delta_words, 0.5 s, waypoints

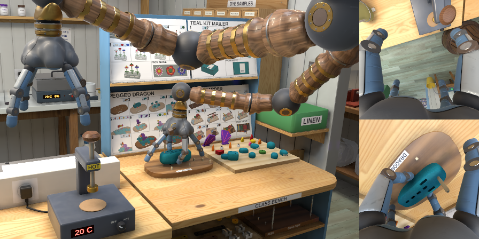R 4 578 1536, -5 100 -3, -48 0 88, 45, tips 0 -33 178, 132 0 168, 0 32 178, -131 0 168. L -300 233 910, 0 100 0, 54 0 84, 195, tips 0 110 179, 110 0 179, 0 -110 179, -110 0 179. Base. Camera 1490, 1 26 97, 100 -4 0

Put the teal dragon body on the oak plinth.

R up 12 tipaway 0 close 14t500502499i500500500m500499500r500500500 L right 0 B500500500
